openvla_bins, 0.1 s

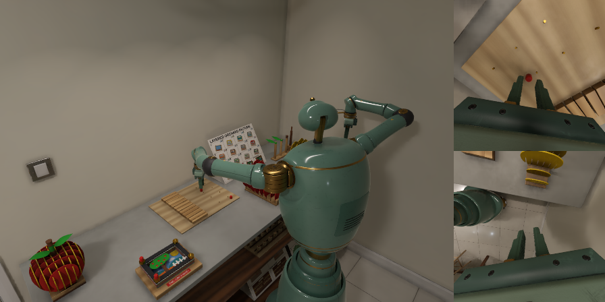R 728 -92 1672, 2 90 44, 37 -41 83, 18. L -152 206 1646, 2 90 43, -13 43 -89, 25. Base. Camera 952, -2 -90 -44

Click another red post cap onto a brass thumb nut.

128 128 128 128 128 128 43 128 133 131 128 128 128 59 128 128 128
